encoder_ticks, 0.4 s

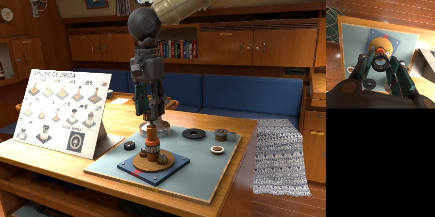R joints 124 19 43 85 -51 -64 -40, 839 -79 195, 0 0 -100, 99 -10 0, 43. Torso joints 667. Base. Camera 446 522 435, 48 -82 -32, -87 -49 -5
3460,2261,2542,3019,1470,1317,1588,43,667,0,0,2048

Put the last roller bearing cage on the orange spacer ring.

3448,2258,2532,3026,1464,1340,1592,37,667,0,0,2048
